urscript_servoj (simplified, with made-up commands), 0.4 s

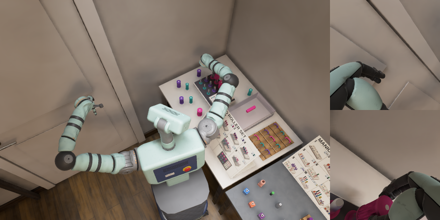R joints 98 72 -110 72 -131 98 -92, 548 -521 151, 0 0 -100, -12 -99 0, 31, tips 13 16 104, 18 59 105, 4 60 105. L joints 11 128 14 115 128 -66 56, 441 330 374, 0 0 -100, -100 0 0, 81, tips 13 10 103, 18 -89 104, 3 -90 105. Torso joints 237. Base. Camera -431 72 1617, 49 -9 -87, -32 -95 -8
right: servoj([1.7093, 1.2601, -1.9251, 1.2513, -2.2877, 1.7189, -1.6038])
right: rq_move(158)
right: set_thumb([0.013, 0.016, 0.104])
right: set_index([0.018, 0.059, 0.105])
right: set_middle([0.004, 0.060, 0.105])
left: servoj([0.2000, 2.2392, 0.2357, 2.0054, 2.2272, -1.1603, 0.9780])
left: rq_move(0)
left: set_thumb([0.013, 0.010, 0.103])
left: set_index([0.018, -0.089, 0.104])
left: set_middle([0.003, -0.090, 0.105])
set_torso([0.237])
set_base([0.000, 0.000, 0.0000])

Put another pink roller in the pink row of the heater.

right: servoj([1.6853, 1.2295, -1.9306, 1.1984, -2.2724, 1.7157, -1.6369])
right: rq_move(205)
right: set_thumb([0.013, 0.027, 0.102])
right: set_index([0.017, 0.053, 0.104])
right: set_middle([0.004, 0.055, 0.103])
left: servoj([0.2015, 2.2387, 0.2351, 2.0058, 2.2272, -1.1613, 0.9786])
set_base([0.000, 0.000, 0.0003])
